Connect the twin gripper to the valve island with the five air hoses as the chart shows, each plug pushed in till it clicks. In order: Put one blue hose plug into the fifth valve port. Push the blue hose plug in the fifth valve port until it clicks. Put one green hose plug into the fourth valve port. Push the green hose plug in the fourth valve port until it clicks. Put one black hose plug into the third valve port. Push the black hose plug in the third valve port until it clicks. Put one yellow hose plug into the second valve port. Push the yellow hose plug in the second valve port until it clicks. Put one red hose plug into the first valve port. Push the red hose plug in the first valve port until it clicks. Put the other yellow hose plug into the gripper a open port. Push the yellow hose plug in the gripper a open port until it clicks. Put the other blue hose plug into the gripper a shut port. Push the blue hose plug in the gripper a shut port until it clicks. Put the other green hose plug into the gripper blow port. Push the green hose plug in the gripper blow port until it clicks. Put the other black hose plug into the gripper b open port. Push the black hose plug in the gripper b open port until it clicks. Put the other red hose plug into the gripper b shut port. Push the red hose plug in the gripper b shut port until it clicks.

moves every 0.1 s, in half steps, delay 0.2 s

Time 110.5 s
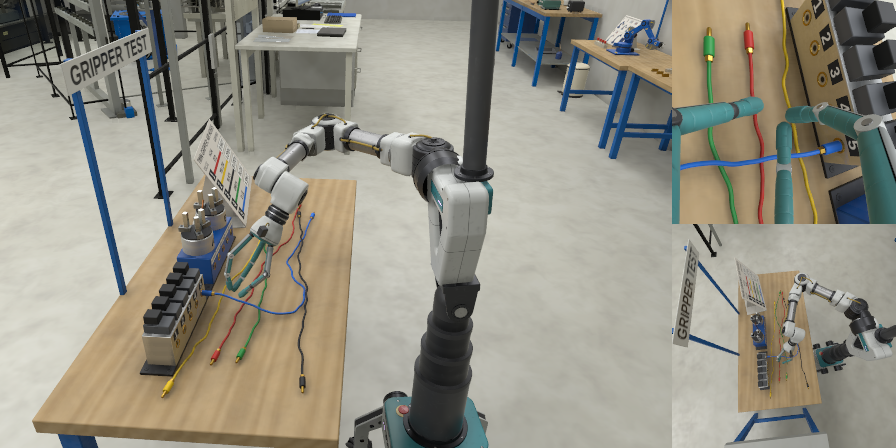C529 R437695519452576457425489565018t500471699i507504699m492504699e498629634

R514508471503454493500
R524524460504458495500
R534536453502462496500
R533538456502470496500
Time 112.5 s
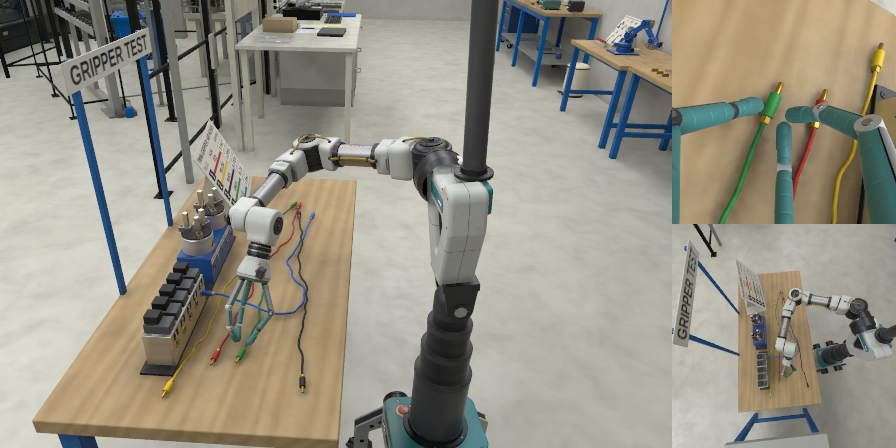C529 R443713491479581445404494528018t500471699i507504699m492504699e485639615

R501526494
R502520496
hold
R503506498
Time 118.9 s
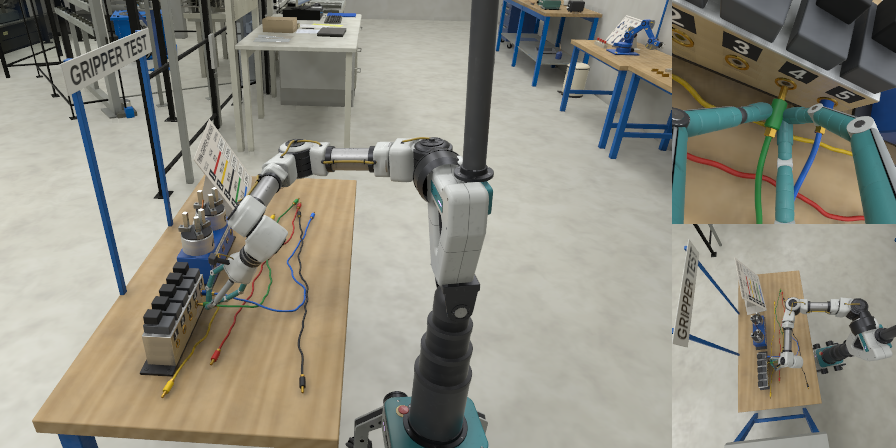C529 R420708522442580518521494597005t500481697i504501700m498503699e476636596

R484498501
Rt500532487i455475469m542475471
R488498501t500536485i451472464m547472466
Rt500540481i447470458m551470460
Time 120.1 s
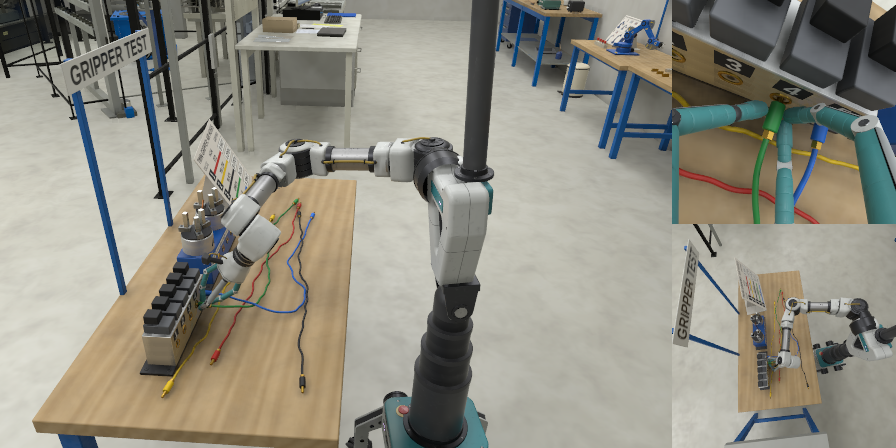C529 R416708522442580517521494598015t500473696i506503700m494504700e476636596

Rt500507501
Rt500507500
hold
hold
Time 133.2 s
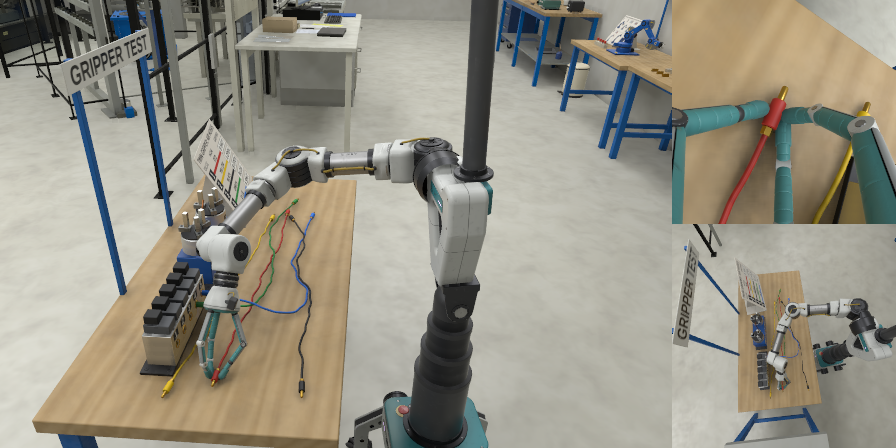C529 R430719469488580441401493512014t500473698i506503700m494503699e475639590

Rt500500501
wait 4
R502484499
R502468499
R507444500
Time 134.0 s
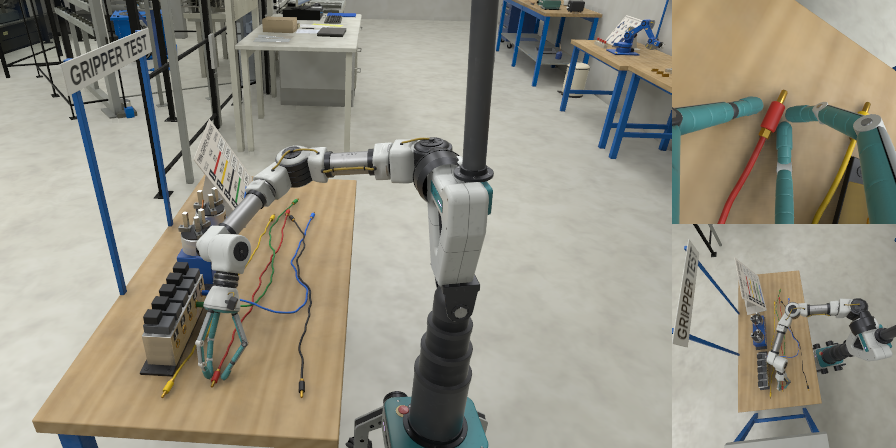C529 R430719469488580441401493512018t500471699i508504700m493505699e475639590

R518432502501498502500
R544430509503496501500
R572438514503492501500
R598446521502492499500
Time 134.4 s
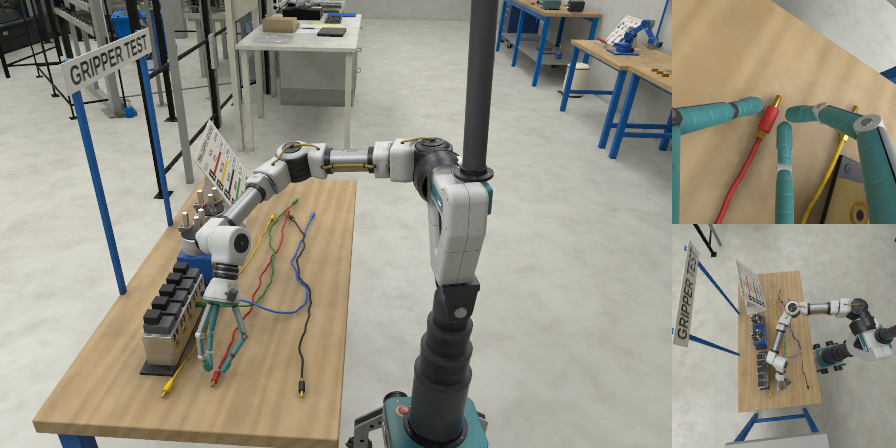C529 R431712469487580441401493512018t500471699i508504700m493505699e475635592

R610452525502490499500e515454552
R619456527502490499500
R621462527503488501500
R619478527503490498500
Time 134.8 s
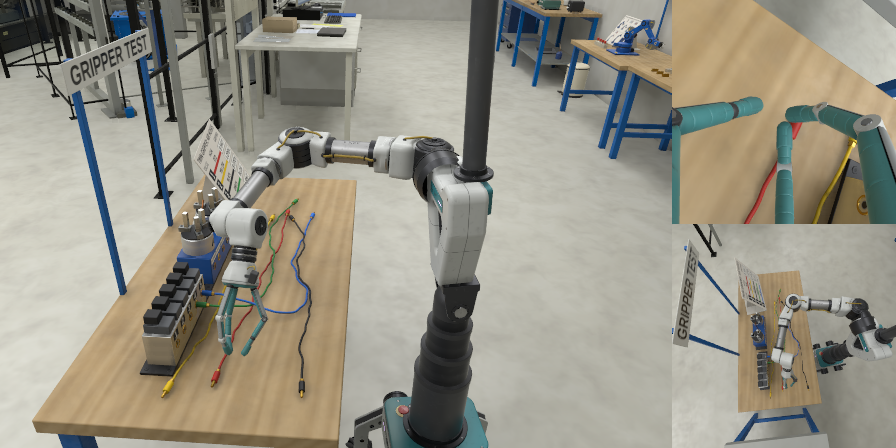C529 R445702472489580441401493508018t500471699i508504700m493505699e477627599

R613492526503492498500
R601512522502494499500e511486524
R590524520
R572528514502496499500
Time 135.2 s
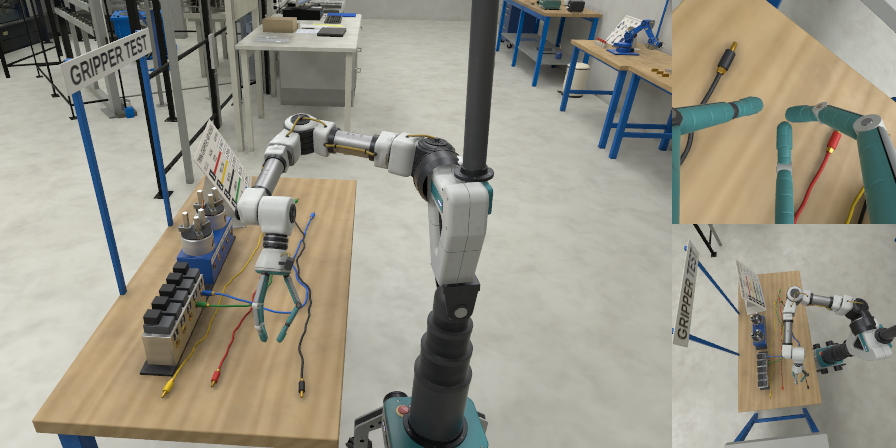C529 R465697477493581441400493502018t500471699i508504700m493505699e479620606

R553524511
R531516506
hold
R506500498
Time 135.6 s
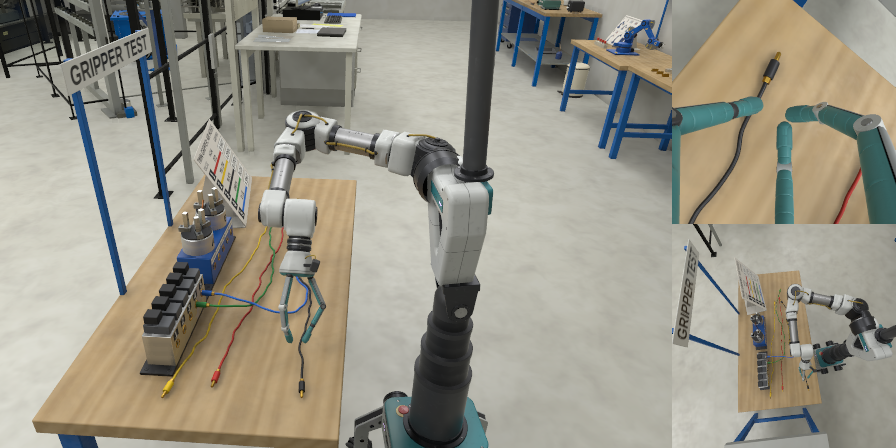C529 R478702480494581442400493500018t500471699i508504700m493505699e480619608

hold
hold
R503504486
R504512473
R505524453
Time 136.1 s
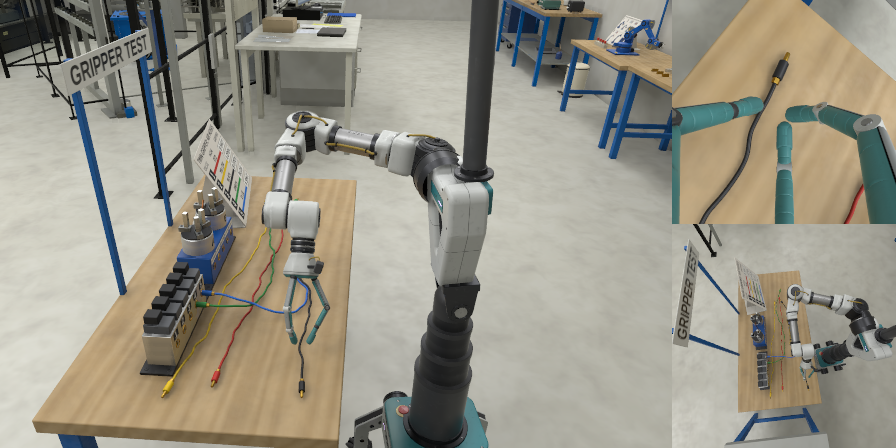C529 R479703480495581442400493500018t500471699i508504700m493505699e480619608

R506534436
R506540426
R507544423498502501500e477526422
R506546436
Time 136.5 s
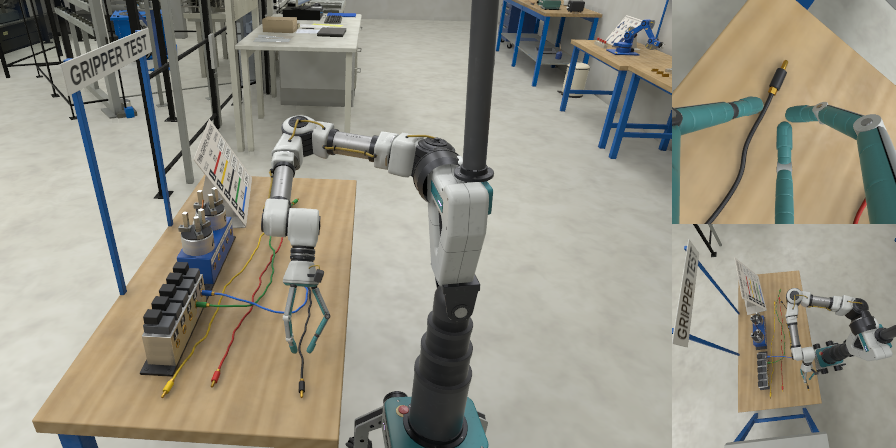C529 R480706474495581442400493500018t500471699i508504700m493505699e477621601

R505546453
R504542473
R503534486
R503528493
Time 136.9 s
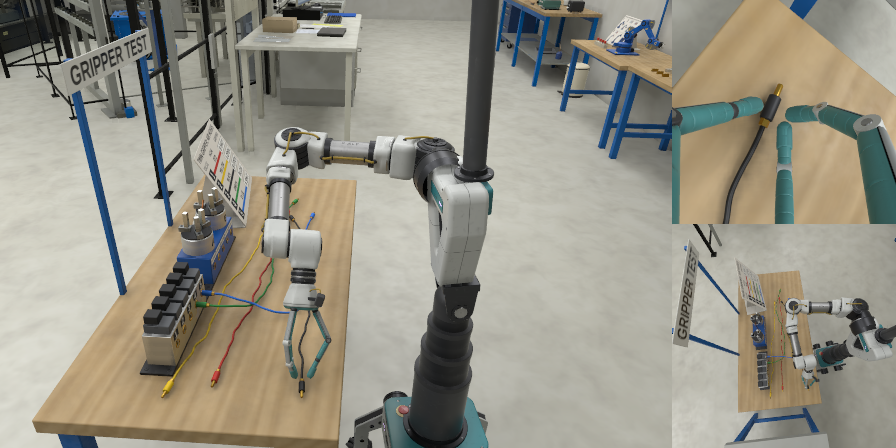C529 R480714463494581441400493500018t500471699i508504700m493505699e474626589

R502520496
R503512498
Rm498500501
Rm497499502
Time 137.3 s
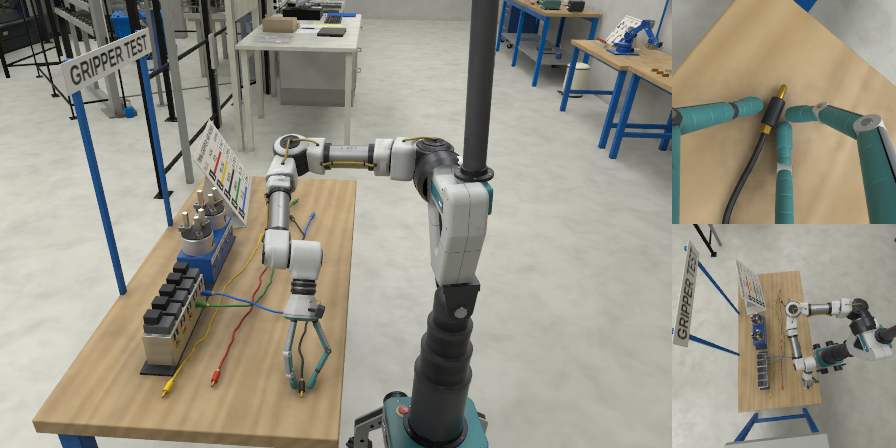C529 R480719461494581441400493501017t500471699i508504700m494505699e473630586

Rt500499501m495499502
Rm494498502
Rt500498502m492498502
Rt500505500i495498500m504497500
Rt500506500
Rt500507499i495498500
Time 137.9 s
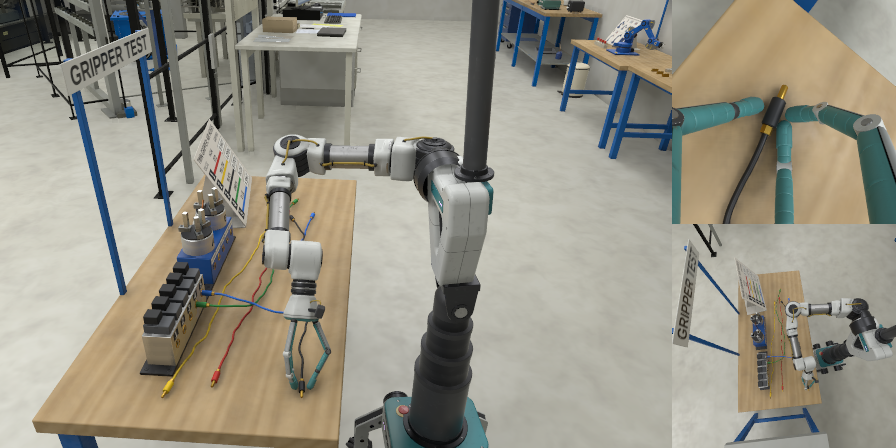C529 R480719462494580441400493501017t500472700i508504700m494503699e473630587

hold
Rt500506500
Rt500509498i486493494m512493495
Rt500526490i466481480m532482481
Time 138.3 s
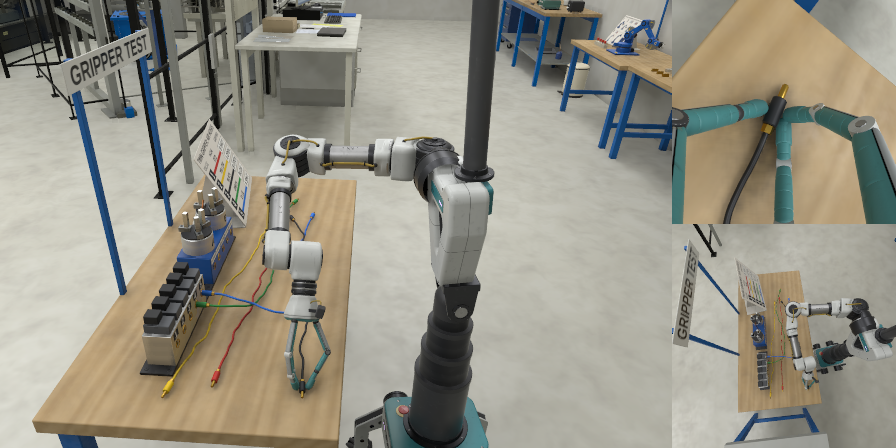C529 R481720461494580441400493501010t500476700i506502701m496502700e473630586

Rt500541481i450472463m549472464
Rt500543479i446470458m552470459
Rt500541481
R502498499i447470459
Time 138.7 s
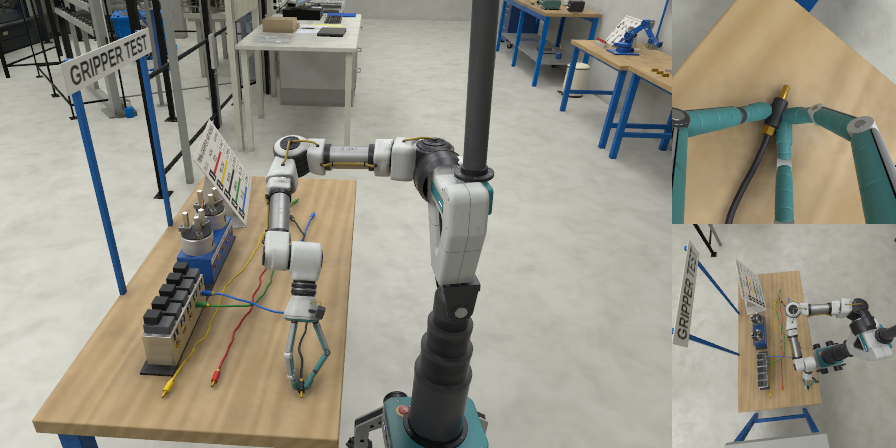C529 R481720461494581441400493501005t500481697i504501700m498502699e473630586

R502482499501502502500
R502460499501506502500
R499428498500512500500t500535485i451472464m547472465
R496410501500518500500t500528489i459477473m539476474
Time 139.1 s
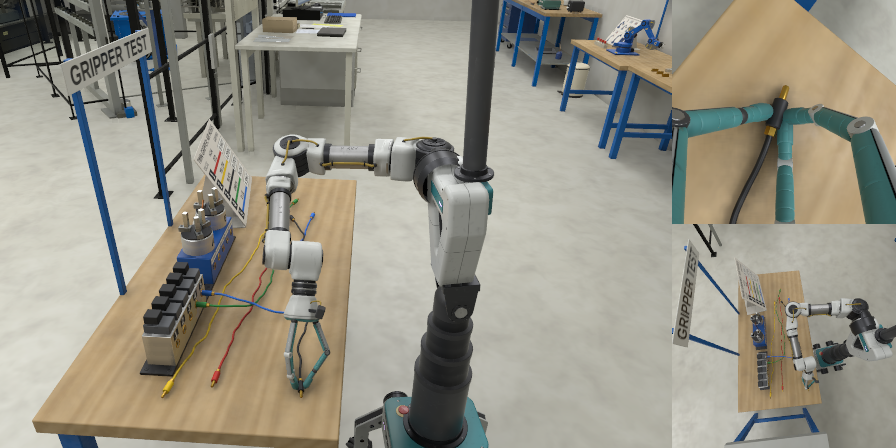C529 R480719461494581441400493501004t500482697i504502700m498503699e473630586

R482412502500528500500t500527490i460477474m538477475e503440505
R467432505501536502500
R450458507500542500500
R436480509500546500500
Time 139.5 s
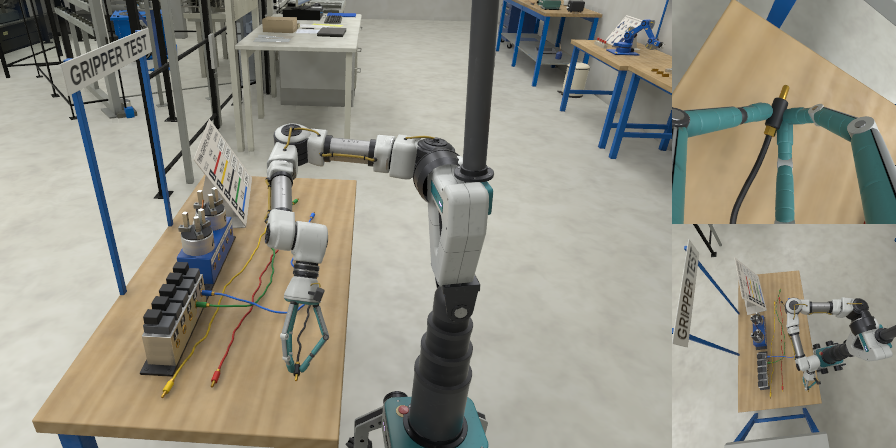C529 R478705462486581442401493513005t500481697i504502700m497503699e474622587

R430492513500550500500
R429496516501550502500
R431498519499550503500
R435498524499550503500
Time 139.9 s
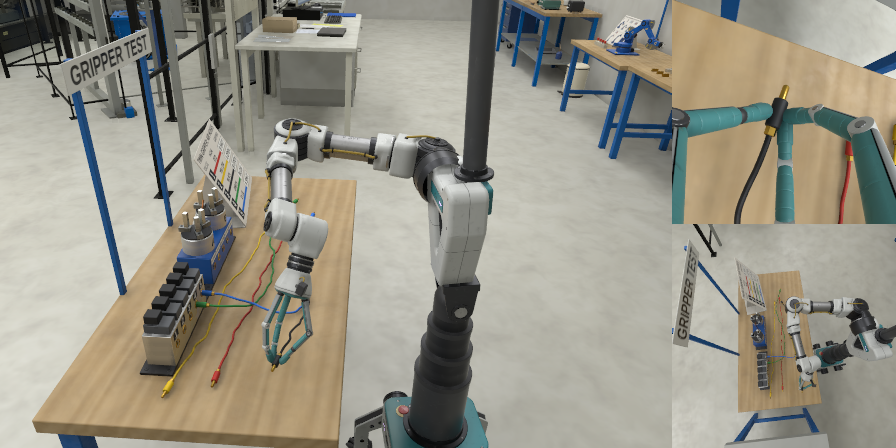C529 R466702464472581448408493539005t500481697i504502700m497503699e474618586

R439498531499550503500
R442498536498550501500
R444498539500550500500e499498498
R448498544500550500500e499496496
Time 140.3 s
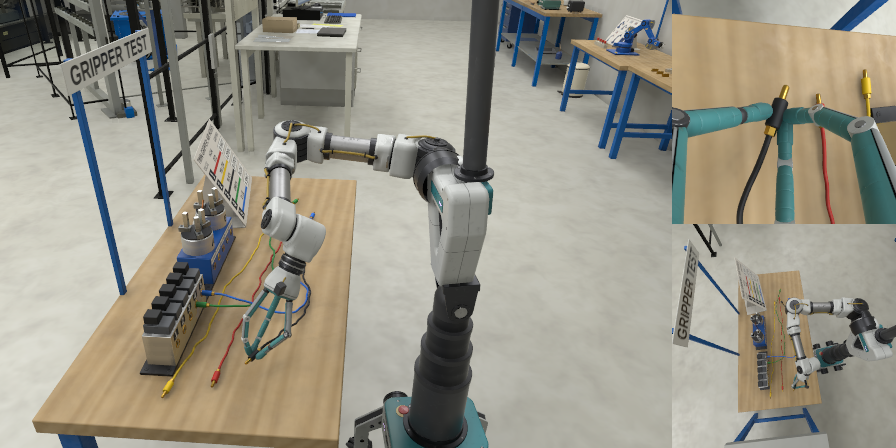C529 R454702470457580458423493564005t500481697i504502700m497503699e473619585

R453498548501550502500
R458498552501550502500
R460498555501550502500
R465498559501550502500
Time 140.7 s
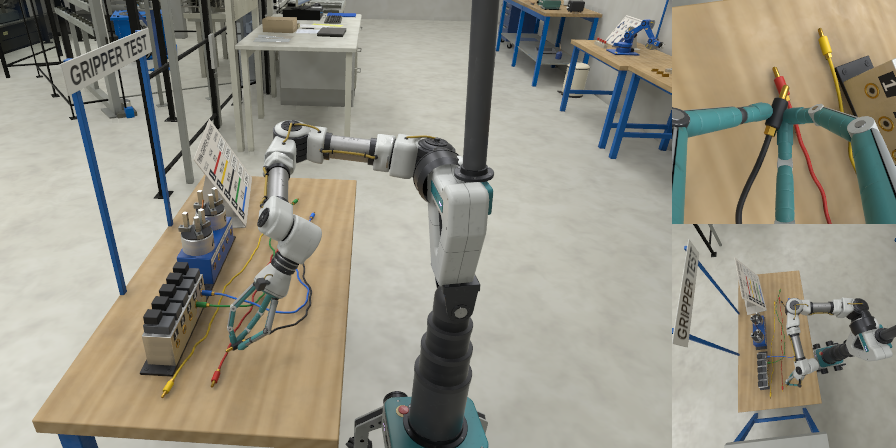C529 R444702479447580472445493583005t500481697i504502700m497503699e473618584

R470498563501550502500
R474498565499550503500
R479498569498550501500
R481500568500550500500
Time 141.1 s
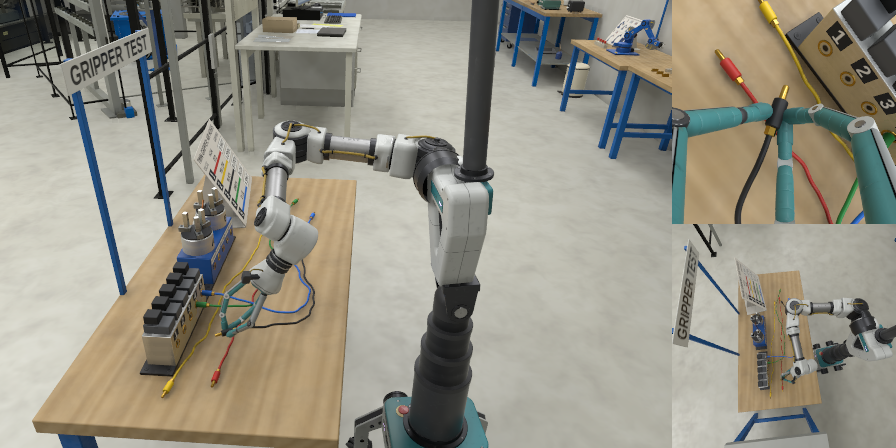C529 R437702490441580488472493596005t500481697i504502700m497503699e473618584

R482502560500548500500
R476506550501546502500
R461518538501540502500
R448526530501534502500
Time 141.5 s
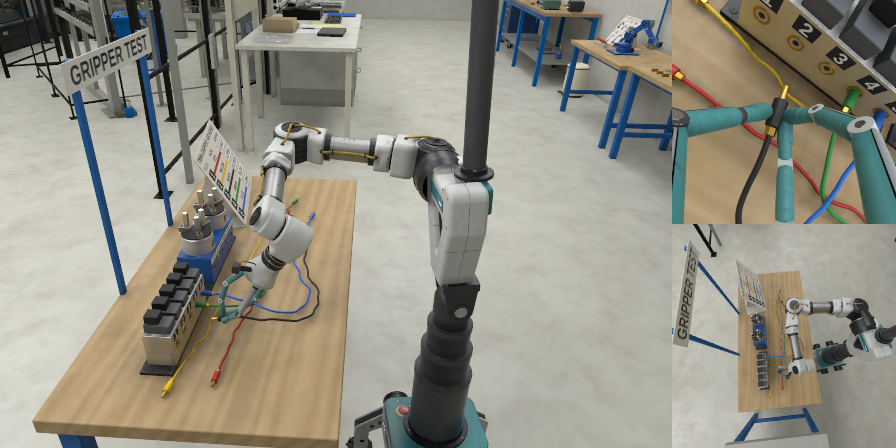C529 R434702503440580505500494600005t500481697i504502700m497503699e473619585

R447528518500526500500
R459522508500518500500
R477514501
hold
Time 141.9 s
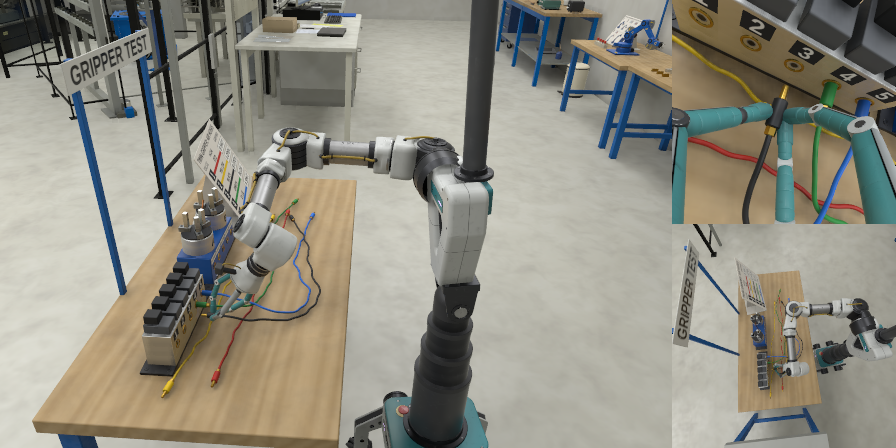C529 R425706509442580516519494598005t500481697i504502700m498503699e473623582

hold
hold
R491498501500498500500
R481498503500496500500
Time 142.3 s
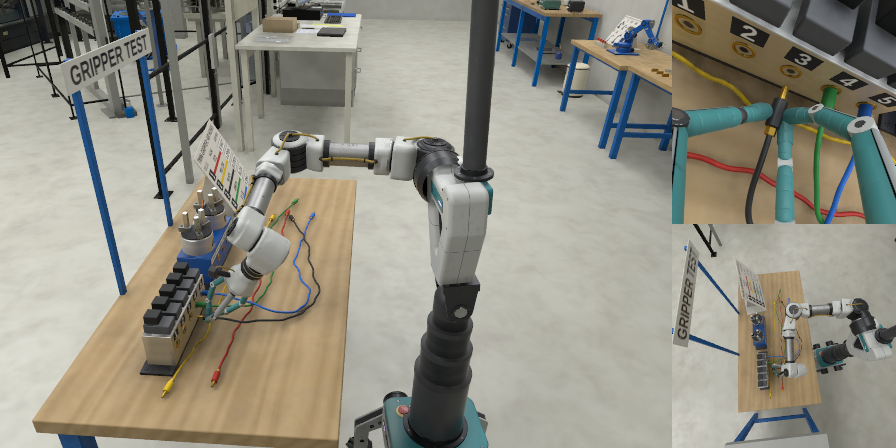C529 R423708509442580518522494597005t500481697i504502700m498503699e473624581

R476496504
R479496502
R481496501
R481498501
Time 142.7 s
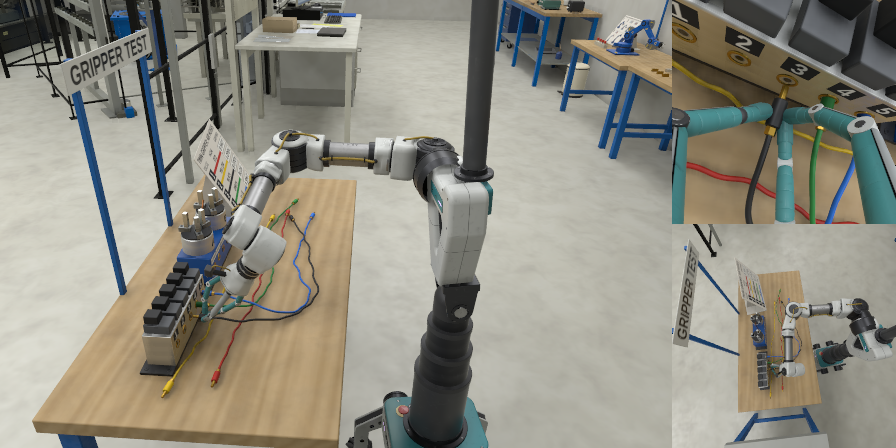C529 R420708510442580517520494598005t500481697i504502700m498503699e473624582

R481498501
R483498499500500500500
R486496500t500532487i455475469m543474470
Rt500536485i451472464m548471465
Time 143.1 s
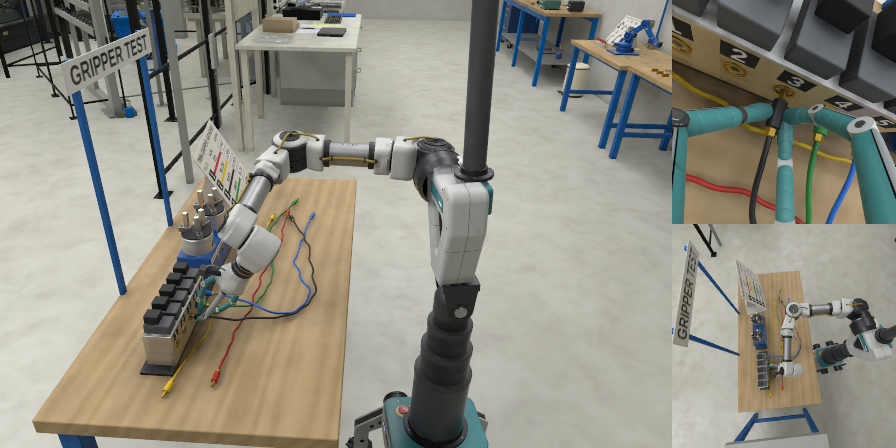C529 R417708510442580517520494598005t500481697i504502700m497503699e473625582

Rt500540482i447470459m551469460
hold
R496498501
hold
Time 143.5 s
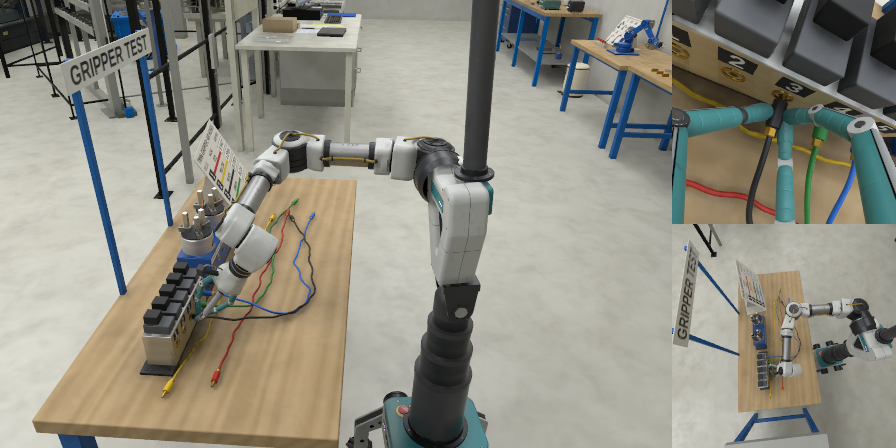C529 R416708510443580517520494598004t500482697i504502700m498503699e473625582

Rt500489500i504502500m495501500
Rt500484500
Rt500483500
Rt500492501
Rt500504501
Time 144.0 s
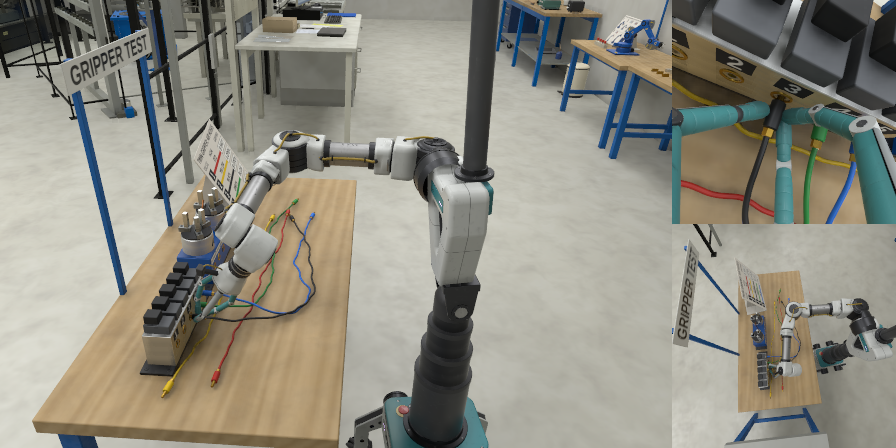C529 R415708510442580517520494598013t500474696i505502699m494503699e473625582

Rt500509501
hold
Rt500504500
hold
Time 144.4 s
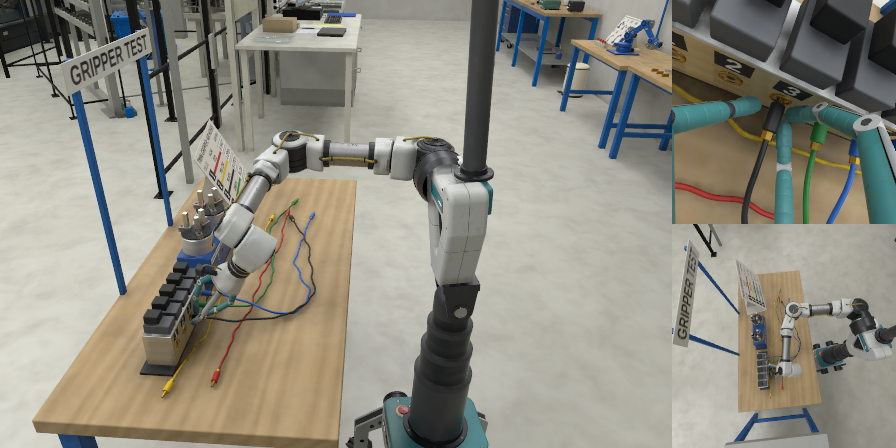C529 R415708510442580517520494598018t500471698i507504700m493504699e473625582

hold
R511498498501498504500t500498502
R519498497501498509500t500501502
R529500497504498514500t500502501
R534500497506498516500t500505500e498492487
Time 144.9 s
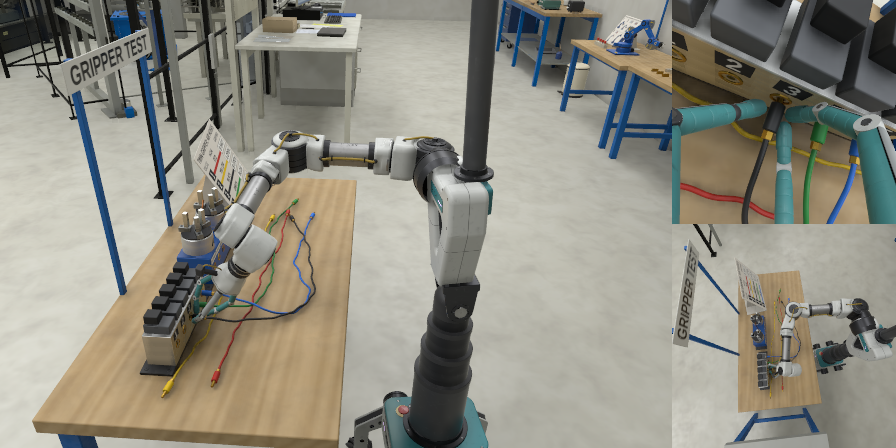C529 R415708510442580517520494598016t500474698i507504700m493504699e473625582

R533502495505498518500t500505500
R528500496504498517500t500505500
R523502494504498517500t500505500
R517502493504496517500t500502499i497498498m503499499
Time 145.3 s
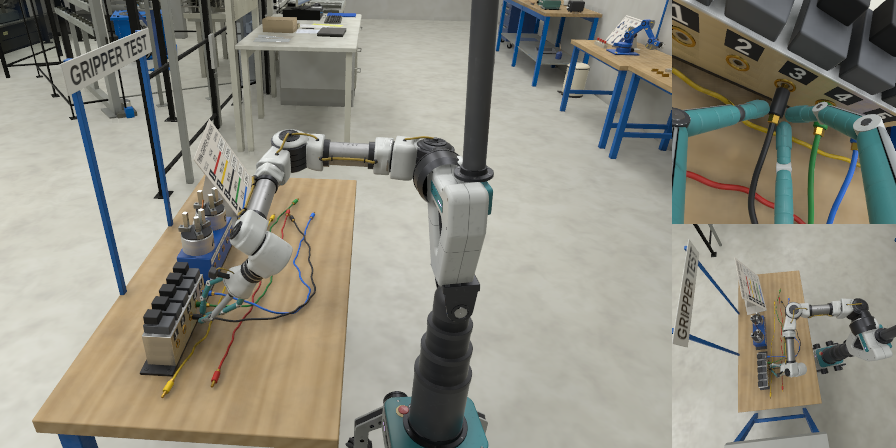C529 R420708510435574517519494598013t500478699i507504700m493504699e472623581

R513504491504498514500t500506498i491495496m509495497
R510502493503498512500t500502500i500501500m500500501
R507500496t500502501
Rt500502501
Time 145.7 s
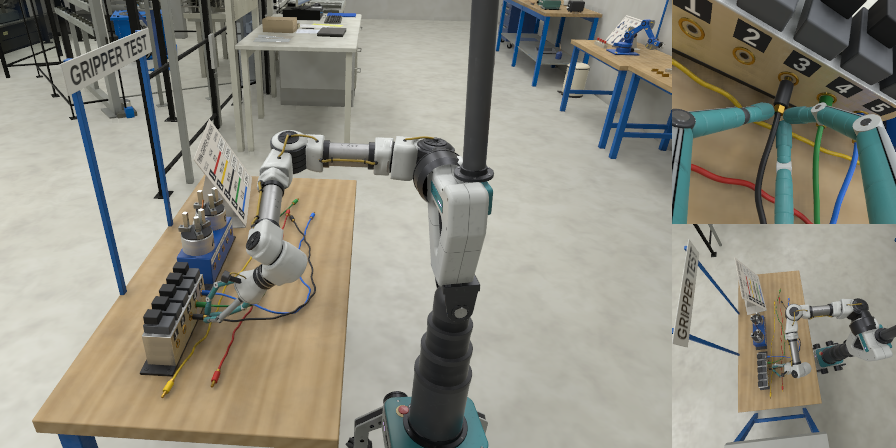C529 R422708509428567518518493598006t500484698i505502698m495503698e472624578

Rt500504501m499501500
R502498499t500505500
R494498499t500506500
R485498503t500506498i494496498m508494497
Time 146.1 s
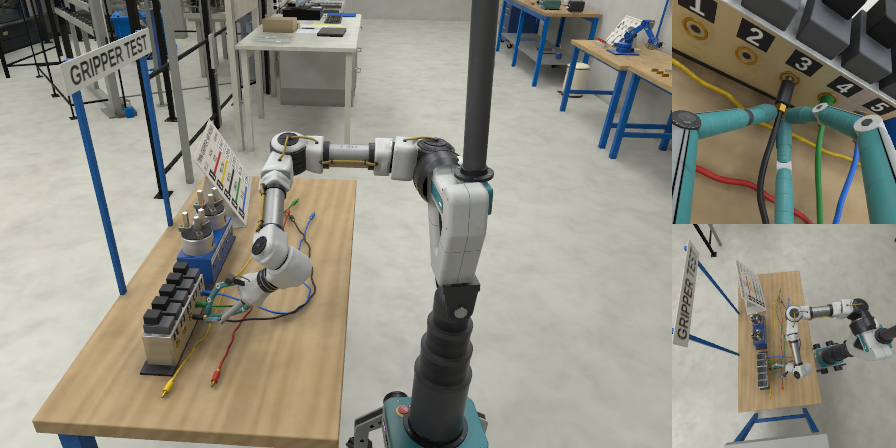C529 R423708509426565518518493598007t500486700i506504699m493504700e472624577

R477496506t500510496i487492495m515490494
R471496507501500502500t500511495i486492494m517488493
R465496509t500510496i488493495m514490494
R459496508t500511496i488492495
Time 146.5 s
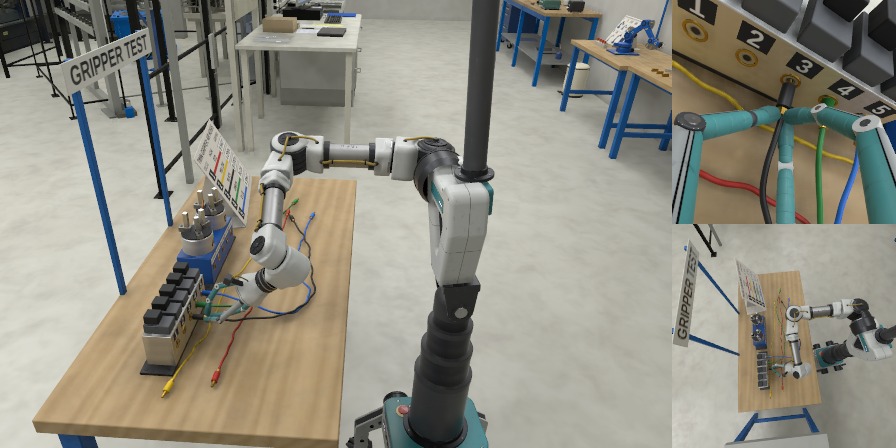C529 R422708508426565518517493598003t500489699i505503698m495505699e472624577

R456496510i489492496m516489493
R450494512t500513496i488491495m517489492
Ri487491495m518488492
hold
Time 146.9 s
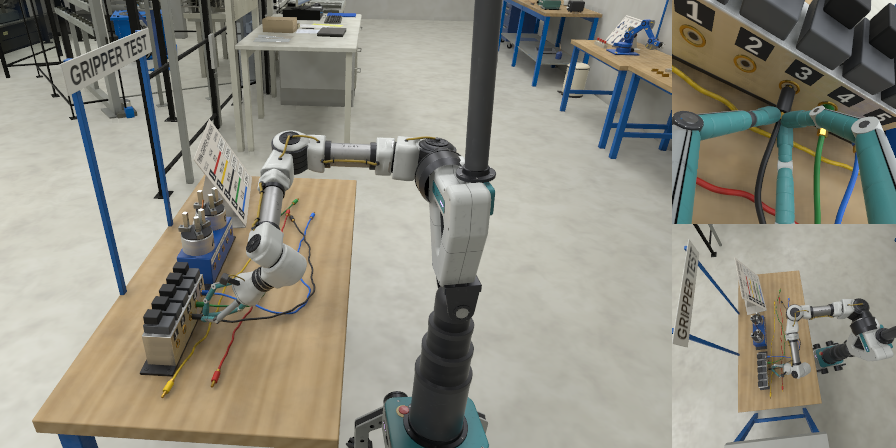C529 R419708508426565517516493598000t500490698i502503697m495504700e472624578

R472498512m519488491
R481500511
R493500507
R502502503
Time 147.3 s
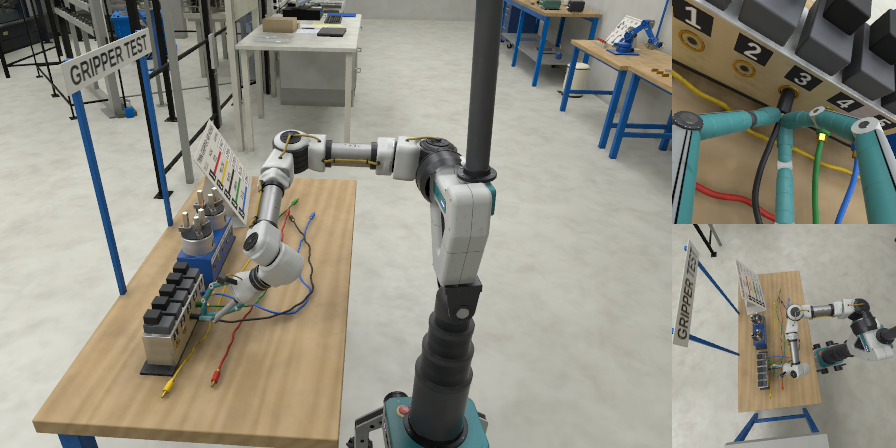C529 R419708508426566517516493598000t500490698i501503696m494504700e472624578

R513502501
R519502499
hold
hold
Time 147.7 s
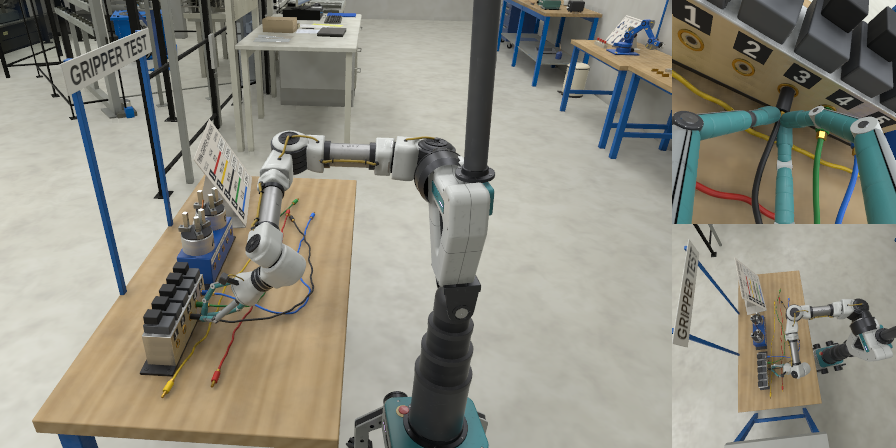C529 R419708508426565517517493598000t500489698i501502697m495504700e472624578

hold
R508500497t500495500i506503502m498501499
hold
Rt500495500
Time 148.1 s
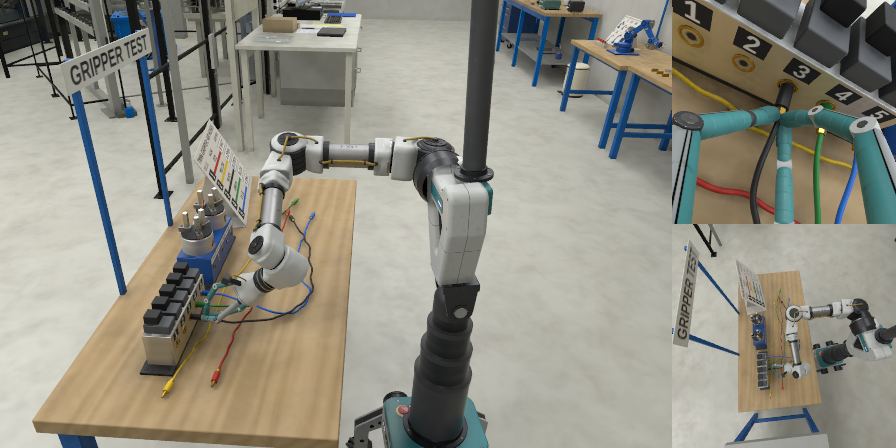C529 R420708509425564518518493598000t500489699i501502697m495503700e472624577

Rt500494500
Rt500494500
Rt500493500
Rt500493501
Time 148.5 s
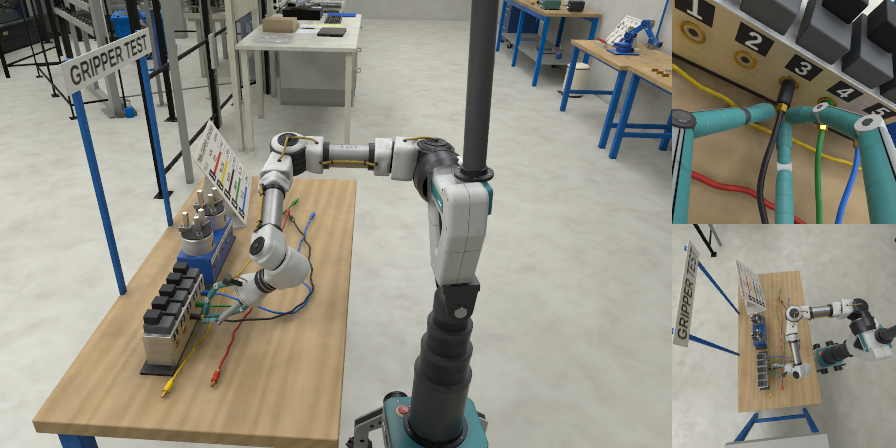C529 R421708509425564518518493598011t500481699i507504699m493504699e472624577

Rt500493501
hold
Rt500498500
hold
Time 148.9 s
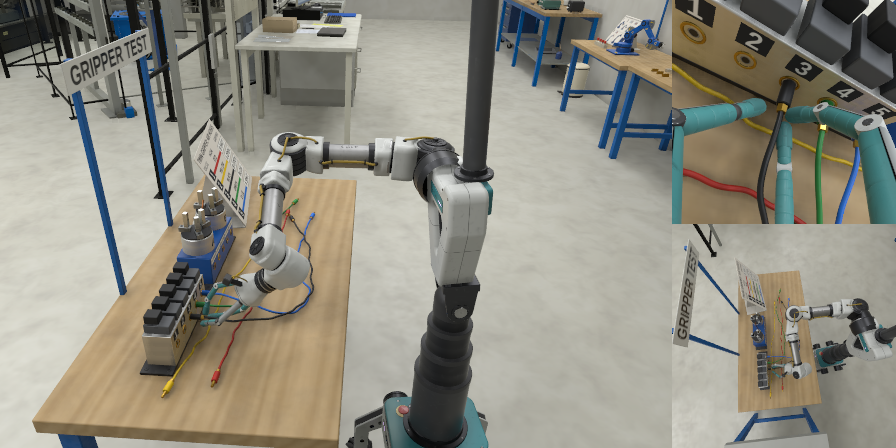C529 R421708508425564518518493598016t500473700i507504699m493505699e472624577

hold
R506484498
R513470498
R528450496502494499500
R540438495504486499500
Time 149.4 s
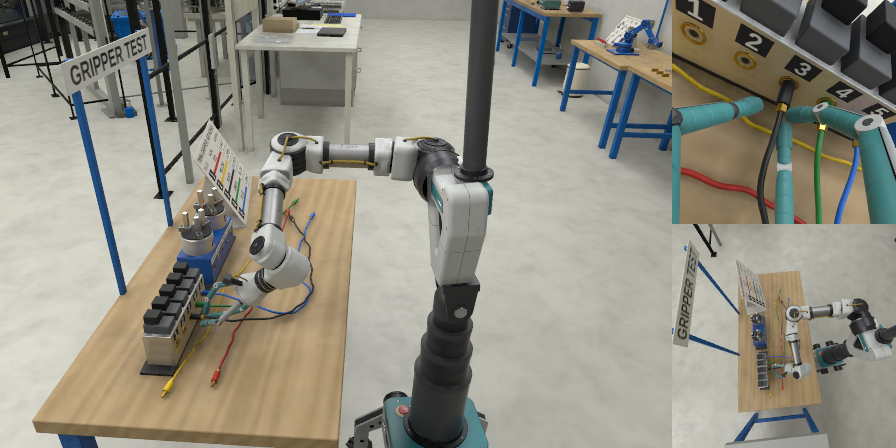C529 R421707508425564518518493598018t500471700i507504699m492505699e472624577

R533440488509474499500
R519452482513466498500
R500470478515460497500
R488482474515458497500
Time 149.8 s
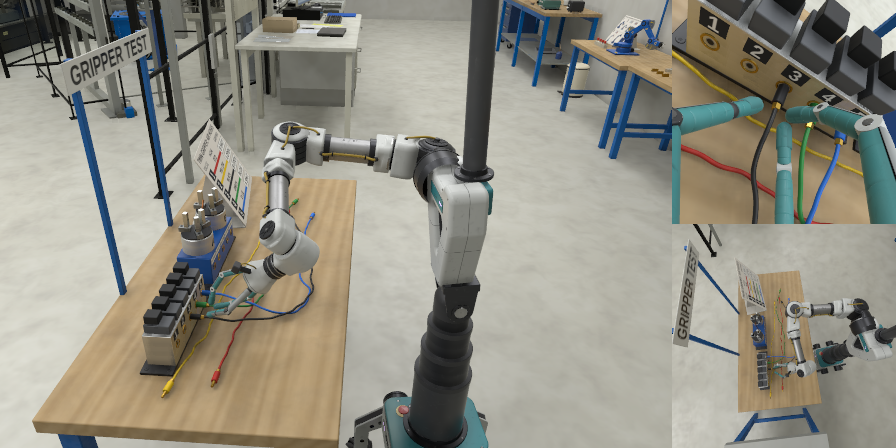C529 R426698507424564513508490599018t500471700i507504699m492505699e473618579

R480488473514456496500
R476488471514454496500
R473488470517454496500
R473490470517454496500
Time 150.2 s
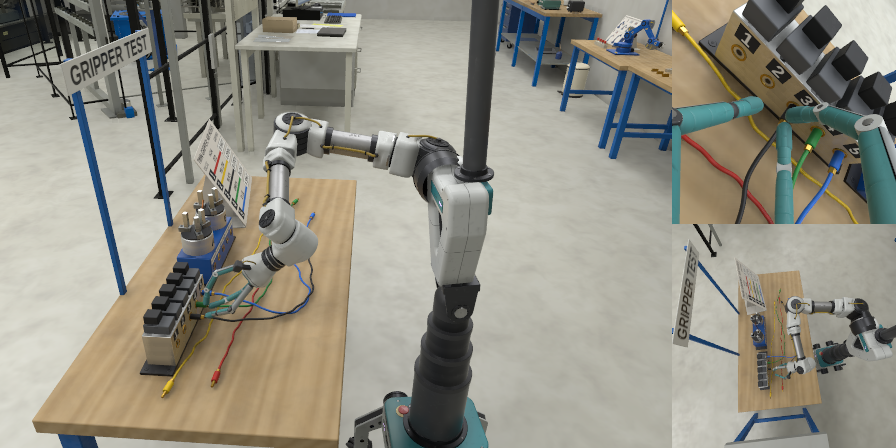C529 R424695502424565499483481597018t500471700i507504699m492505699e474613583

R473490470515454497500e509476525
R471488471514454496500e510476522
R473490470514454496500e508482523
R471492471515456497500e506486520
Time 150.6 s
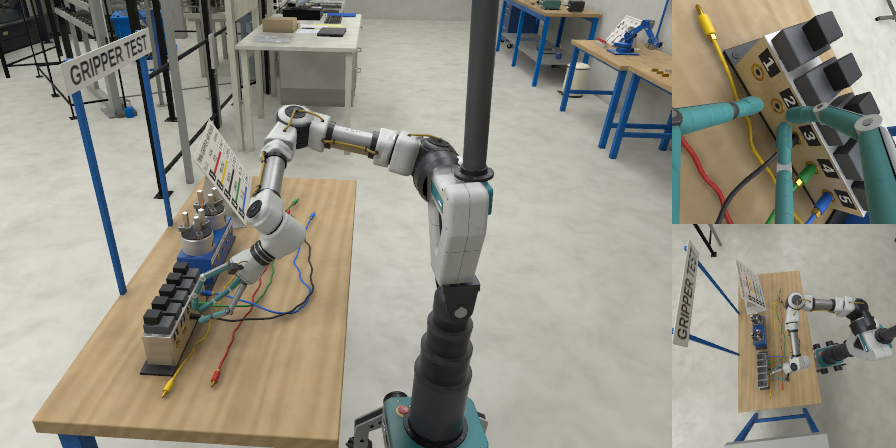C529 R419694496428568486458473587018t500471700i507504699m492505699e475609587

R473496470515456497500
R477502469513458498500
R474518457512462497500
R470534448509466496500
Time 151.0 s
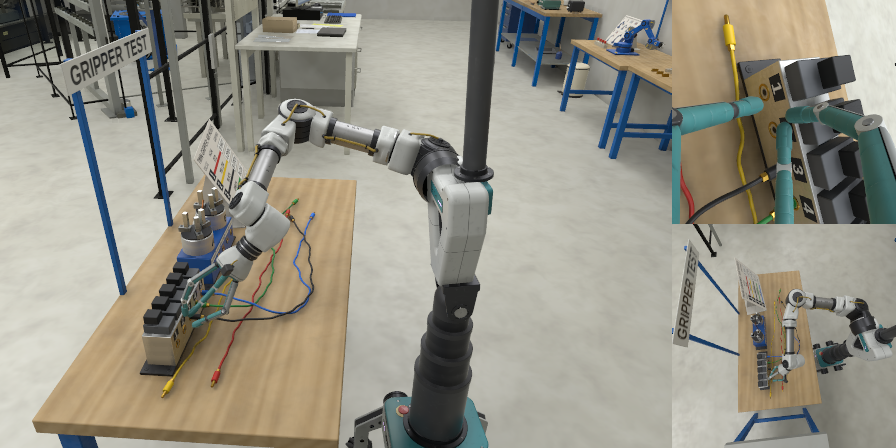C529 R415694491434571474437467570018t500471700i507504699m492505699e476606590

R475540447508474497500
R482534459504482499500
R491520475503488501500i501501501
Ri503504502
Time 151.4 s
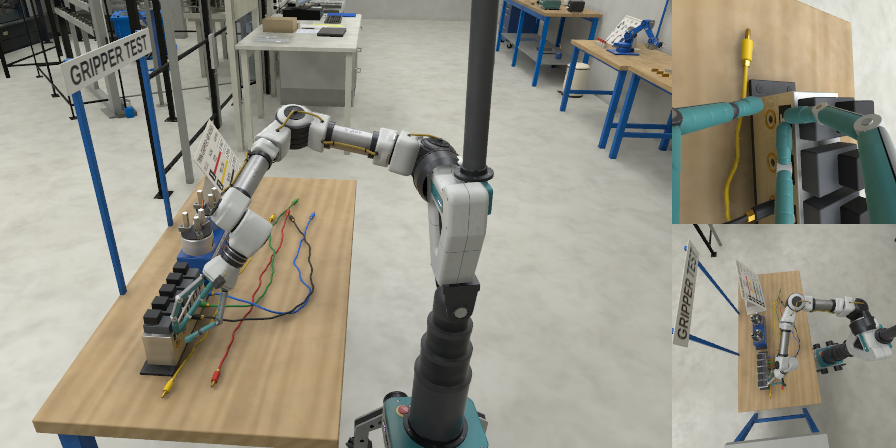C529 R411699482441574467424465555016t500471700i505502698m492505699e475608586

Ri504507503
Ri505511503m500501501
Rm500502501
Ri505511503m501502501
Ri506509503m501502501
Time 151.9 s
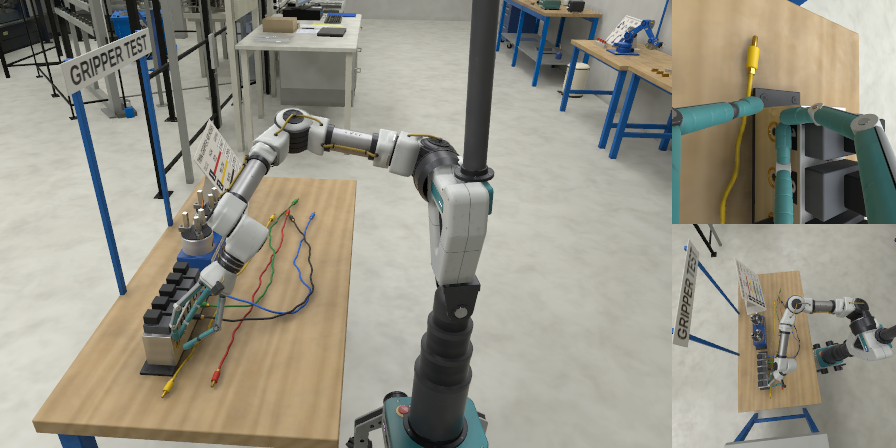C529 R410701480443574465422464552015t500471700i504501697m492504700e474610584

Ri507508503
Ri507507503m501502500
Ri507507503m501503499
Ri508507503
Rm500503499
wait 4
R494504487
R491510475
R485524452501502502500
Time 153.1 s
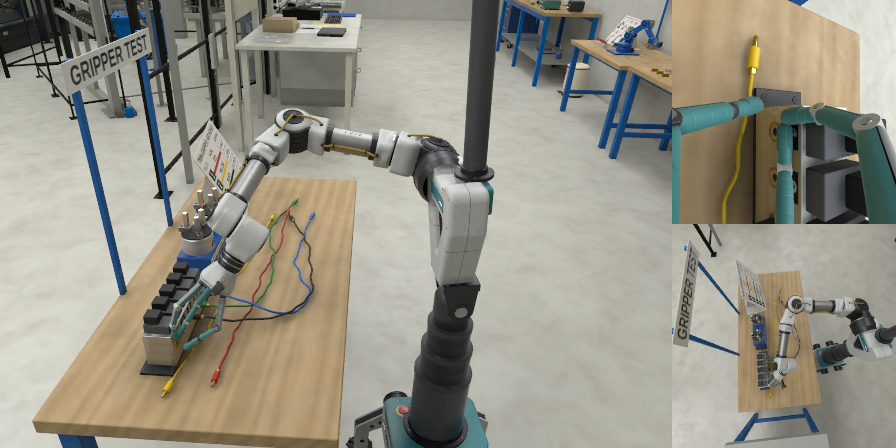C529 R410701480443574465422465552015t500471700i505501697m493505698e474611583

R478532435501504502500
R478540428i501501501m501502502
R481540431i497496499m503505501
R487540448m503506502
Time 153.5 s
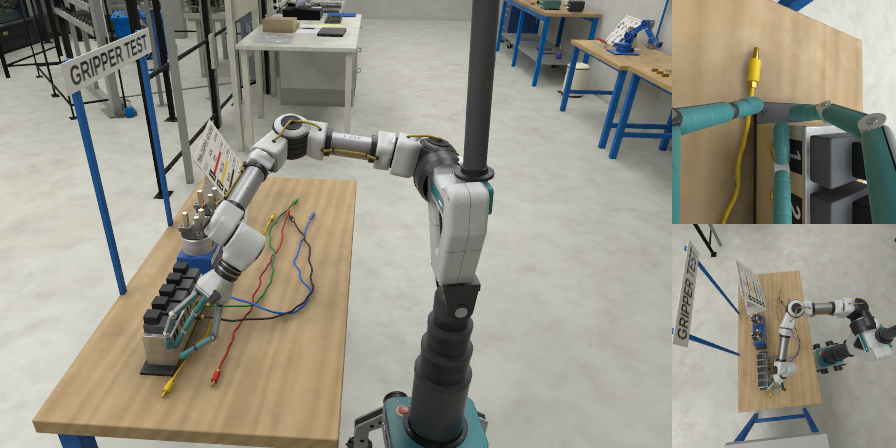C529 R409705474443574465422464552020t500471700i511507700m493500697e473614577

R492528469m501508502
Rm498508502
Rm494506502
Rm493504502
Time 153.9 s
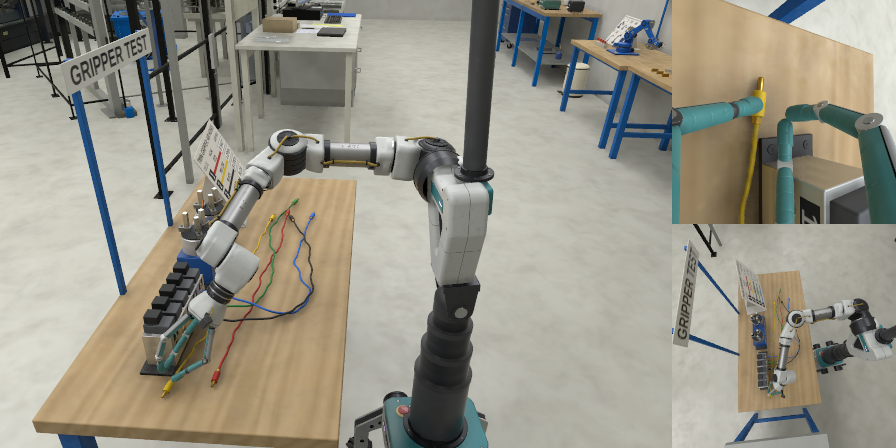C529 R406711464442574466423464553017t500471700i509503699m496505699e472620566

R502498499m493502501
Rm493500501
Rm494500500
Rm497500499
